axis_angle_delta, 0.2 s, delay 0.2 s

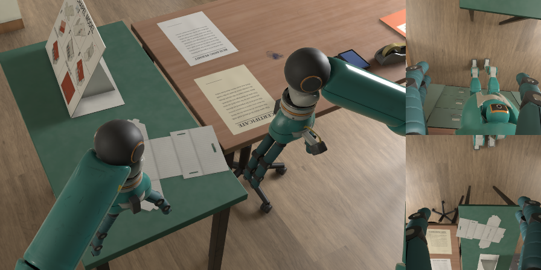R 407 -168 1274, 0 0 -100, 0 100 0, 126, tips 0 -75 146, 12 74 147, -12 74 147. L 459 139 1224, 0 0 -100, 0 -100 0, 126, tips 0 75 145, 12 -74 147, -12 -74 147. Base. Camera 21 301 1993, 54 -39 -75, -54 -84 5

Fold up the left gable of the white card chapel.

right position: 0.0 0.0 0.1; rotation: 0.09 -0.95 -0.31 0.1
left position: 0.0 0.0 0.1; rotation: -0.02 -0.99 -0.10 0.1
base: 1.9 -0.4 0.7
